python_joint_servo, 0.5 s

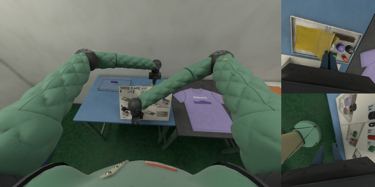R joints 86 22 -118 130 -113 71 28, 443 26 125, 0 0 -100, 100 -8 0, 26. L joints 86 9 -107 76 -90 70 65, 835 -135 140, 0 -2 -100, -5 -100 2, 3. Torso joints 818. Base. Head 0 48. Camera 146 -4 775, 66 0 -75, 0 -100 0
right.servo_j([1.507, 0.384, -2.056, 2.273, -1.970, 1.232, 0.484])
right.gripper.move(0.026)
left.servo_j([1.493, 0.161, -1.870, 1.329, -1.577, 1.229, 1.130])
left.gripper.move(0.003)
torso.move(0.818)
base.move(0.000, 0.000, 0.000)
head.move(-0.002, 0.839)

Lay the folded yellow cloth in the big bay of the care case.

left.servo_j([1.445, 0.329, -1.819, 1.429, -1.569, 1.103, 1.045])
left.gripper.move(0.000)
base.move(0.000, 0.000, -0.001)
